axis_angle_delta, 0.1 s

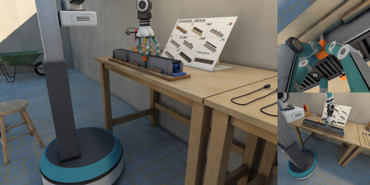R 385 -300 954, 2 0 -100, 99 12 2, 92, tips 0 -21 146, 15 -5 150, 42 57 151, -41 57 151, -16 -5 150. Base. Camera -107 -1252 1100, 40 85 -34, 90 -43 -1

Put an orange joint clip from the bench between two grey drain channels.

position: -0.1 0.0 -0.6; rotation: -0.30 0.95 -0.08 0.2; gripper: 10.4; thumb: 0.0 0.0 0.0; index: -0.8 0.1 -0.3; middle: 0.7 1.2 -0.3; ring: -0.8 1.1 -0.3; little: 0.8 0.1 -0.3
base: 0.0 0.0 0.0
